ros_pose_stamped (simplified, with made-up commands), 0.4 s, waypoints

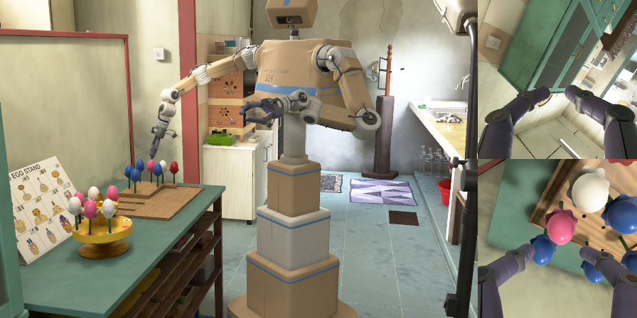R 449 -544 170, 34 -13 -93, 35 94 0, 50, tips 0 -34 146, 0 33 147. L 517 327 467, 99 4 -14, -10 85 -52, 16, tips 0 16 146, 0 -16 147. Base. Camera 1468 1609 691, -57 -79 -23, -81 58 -1
right_pose: {position: {x: 0.4491, y: -0.5438, z: 0.1700}, orientation: {x: 0.176, y: 0.967, z: -0.033, w: 0.181}}
right_gripper: {position: 0.0500}
right_thumb: {thumb_x: 0.0000, thumb_y: -0.0336, thumb_z: 0.1463}
right_index: {index_x: 0.0000, index_y: 0.0330, index_z: 0.1468}
left_pose: {position: {x: 0.5169, y: 0.3272, z: 0.4669}, orientation: {x: -0.220, y: 0.721, z: -0.167, w: 0.636}}
left_gripper: {position: 0.0157}
left_thumb: {thumb_x: 0.0000, thumb_y: 0.0165, thumb_z: 0.1462}
left_index: {index_x: 0.0000, index_y: -0.0158, index_z: 0.1466}
base: {forward: 0.0000, left: 0.0000, turn_left: 0.000}

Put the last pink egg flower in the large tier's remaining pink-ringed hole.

right_pose: {position: {x: 0.4529, y: -0.5404, z: 0.1220}, orientation: {x: 0.172, y: 0.968, z: -0.032, w: 0.181}}
right_gripper: {position: 0.0509}
right_thumb: {thumb_x: 0.0000, thumb_y: -0.0341, thumb_z: 0.1463}
right_index: {index_x: 0.0000, index_y: 0.0336, index_z: 0.1468}
left_pose: {position: {x: 0.5174, y: 0.3275, z: 0.4668}, orientation: {x: -0.220, y: 0.721, z: -0.167, w: 0.635}}
left_thumb: {thumb_x: 0.0000, thumb_y: 0.0166, thumb_z: 0.1462}
left_index: {index_x: 0.0000, index_y: -0.0159, index_z: 0.1465}
base: {forward: 0.0000, left: -0.0001, turn_left: 0.000}
